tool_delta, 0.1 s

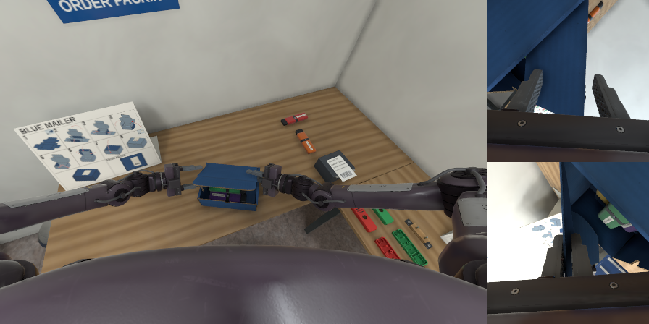R 24 617 336, -84 32 44, -4 77 -64, 8. L -171 613 325, 89 33 33, 4 -77 64, 59. Base. Head 0 57. Camera 756, 0 84 54, 100 0 0

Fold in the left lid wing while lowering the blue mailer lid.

R501500501500500500498 L514501471499501498500 B500500500
